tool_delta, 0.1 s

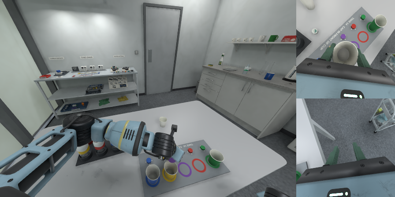R 506 589 102, 57 82 5, 10 -1 -100, 44. L 137 484 311, 40 81 42, 71 1 -70, 62. Base. Camera 647, 0 49 87, 100 0 0

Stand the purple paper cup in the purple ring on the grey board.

R500500500 L500500500500500500499 B504470499
